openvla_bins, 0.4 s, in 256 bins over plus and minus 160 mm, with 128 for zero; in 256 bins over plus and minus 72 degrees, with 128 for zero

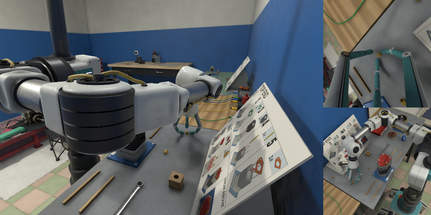R 116 104 751, 8 67 74, -11 74 -66, 29, tips 0 -20 199, 18 10 200, -18 11 200. Camera 392, -2 -93 -36

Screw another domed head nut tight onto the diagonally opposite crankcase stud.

128 134 127 92 127 133 42 128 128 128 128 128 128 128 128 128
